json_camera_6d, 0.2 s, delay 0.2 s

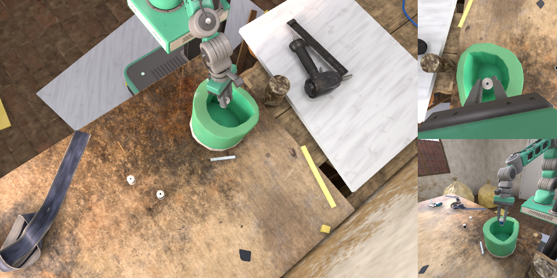R 61 -136 1209, 15 46 87, -54 78 -32, 27. Camera 1323, 8 -33 -94
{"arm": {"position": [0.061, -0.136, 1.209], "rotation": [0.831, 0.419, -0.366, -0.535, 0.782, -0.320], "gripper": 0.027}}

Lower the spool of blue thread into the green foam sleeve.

{"arm": {"position": [0.078, -0.127, 1.257], "rotation": [0.833, 0.417, -0.363, -0.532, 0.784, -0.320], "gripper": 0.021}}
